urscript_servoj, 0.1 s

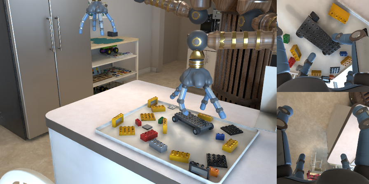R joints 50 106 -84 83 105 -98 -56, 751 -349 1233, 0 0 -100, 0 100 0, 195, tips 0 -110 179, 109 0 179, 0 109 179, -109 0 179. L joints 81 89 -95 119 84 -89 50, 541 470 999, -1 6 -100, -98 -20 0, 73, tips 0 47 179, 143 0 160, 0 -46 179, -146 0 157. Torso joints 349. Base. Camera 1128 1309 1439, -35 -87 -35, -93 37 1
servoj([0.8780, 1.8437, -1.4630, 1.4403, 1.8281, -1.7081, -0.9758]) # right
rq_move(0) # right
set_thumb([0.000, -0.110, 0.179]) # right
set_index([0.109, 0.000, 0.179]) # right
set_middle([0.000, 0.109, 0.179]) # right
set_ring([-0.109, 0.000, 0.179]) # right
servoj([1.4132, 1.5502, -1.6573, 2.0785, 1.4719, -1.5473, 0.8698]) # left
rq_move(159) # left
set_thumb([0.000, 0.047, 0.179]) # left
set_index([0.143, 0.000, 0.160]) # left
set_middle([0.000, -0.046, 0.179]) # left
set_ring([-0.146, 0.000, 0.157]) # left
set_torso([0.349])
set_base([0.000, 0.000, 0.0000])

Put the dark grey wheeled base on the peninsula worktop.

servoj([0.8773, 1.8437, -1.4632, 1.4395, 1.8281, -1.7083, -0.9760]) # right
servoj([1.4101, 1.5376, -1.6703, 2.0799, 1.4489, -1.5371, 0.8680]) # left
rq_move(158) # left
set_index([0.147, 0.000, 0.156]) # left
set_base([0.000, 0.000, 0.0002])
